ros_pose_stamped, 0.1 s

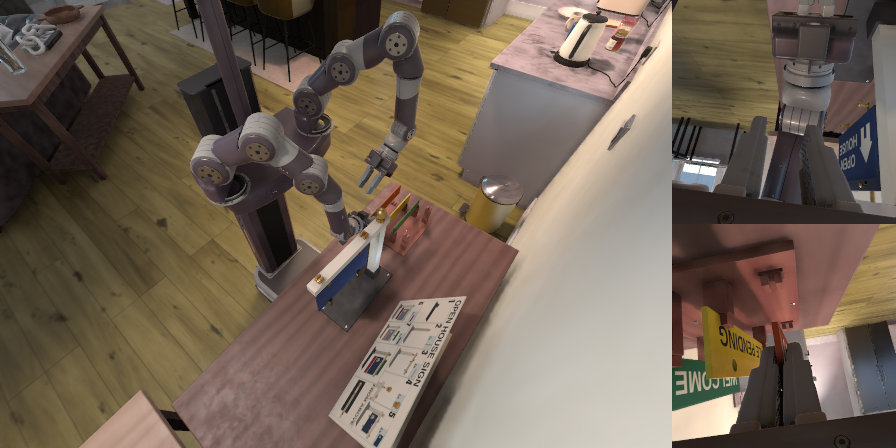R 326 194 97, 0 82 -57, -100 0 0, 8. L 311 158 302, -12 -69 -71, 98 -17 0, 30. Base. Camera 698 -434 1071, -39 43 -81, 77 64 -2
right_pose: {position: {x: 0.3260, y: 0.1939, z: 0.0967}, orientation: {x: -0.626, y: 0.626, z: 0.329, w: 0.327}}
right_gripper: {position: 0.0079}
left_pose: {position: {x: 0.3111, y: 0.1577, z: 0.3019}, orientation: {x: 0.709, y: 0.595, z: -0.290, w: 0.245}}
left_gripper: {position: 0.0295}
base: {forward: 0.0000, left: 0.0000, turn_left: 0.000}

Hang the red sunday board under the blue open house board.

right_pose: {position: {x: 0.3258, y: 0.1718, z: 0.0967}, orientation: {x: -0.626, y: 0.626, z: 0.329, w: 0.328}}
right_gripper: {position: 0.0000}
left_pose: {position: {x: 0.3109, y: 0.1577, z: 0.3020}, orientation: {x: 0.709, y: 0.594, z: -0.290, w: 0.245}}
base: {forward: 0.0000, left: -0.0001, turn_left: 0.000}
